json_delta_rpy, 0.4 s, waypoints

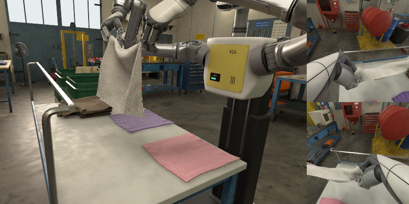R 615 -140 1243, -17 57 -81, 96 -8 -25, 0, tips 20 56 129, 25 66 137, 6 59 136, -11 53 131. L 613 102 1244, -16 -57 -81, -96 -9 25, 0, tips 18 -47 132, 18 -60 135, 6 -61 135, -11 -57 132. Base. Camera 950 637 1236, -53 -81 -26, -84 54 4

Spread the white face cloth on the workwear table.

{"right": {"position": {"x": 18.1, "y": -17.0, "z": -14.2}, "rotation": {"roll": 0.1, "pitch": -3.5, "yaw": 0.0}, "thumb": {"thumb_x": 1.6, "thumb_y": 20.4, "thumb_z": -11.8}, "index": {"index_x": -4.0, "index_y": -27.4, "index_z": -11.7}, "middle": {"middle_x": -0.3, "middle_y": -11.6, "middle_z": -6.0}, "ring": {"ring_x": 0.0, "ring_y": 0.4, "ring_z": 0.0}}, "left": {"position": {"x": 18.9, "y": -17.9, "z": -14.2}, "rotation": {"roll": 0.0, "pitch": 0.2, "yaw": -0.3}, "thumb": {"thumb_x": 2.8, "thumb_y": -28.8, "thumb_z": -15.7}, "index": {"index_x": 3.4, "index_y": 18.6, "index_z": -8.3}, "middle": {"middle_x": -0.1, "middle_y": 10.2, "middle_z": -4.6}, "ring": {"ring_x": 0.0, "ring_y": -0.6, "ring_z": 0.0}}, "base": {"forward": 0.3, "left": -0.3, "turn_left": 0.0}}
